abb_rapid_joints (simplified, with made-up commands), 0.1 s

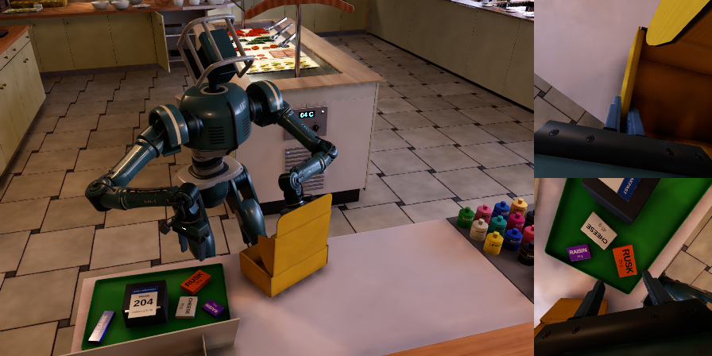R joints 42 64 -41 113 74 -101 111, 401 -337 905, -1 -1 -100, -95 -30 1, 65. L joints 54 22 -73 100 34 -89 70, 490 52 827, 42 1 -91, 1 -100 0, 9. Torso joints 386. Base. Camera 1406 -795 1790, -69 52 -50, 61 79 -2
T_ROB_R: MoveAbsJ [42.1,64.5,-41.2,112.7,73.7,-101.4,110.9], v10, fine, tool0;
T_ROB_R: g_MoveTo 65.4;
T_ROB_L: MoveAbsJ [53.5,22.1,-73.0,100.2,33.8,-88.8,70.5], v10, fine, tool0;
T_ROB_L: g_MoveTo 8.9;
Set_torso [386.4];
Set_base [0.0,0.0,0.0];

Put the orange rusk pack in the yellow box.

T_ROB_L: MoveAbsJ [53.3,22.3,-73.0,100.1,33.6,-88.3,70.5], v10, fine, tool0;
T_ROB_L: g_MoveTo 0.0;
Set_base [0.0,-0.3,0.0];
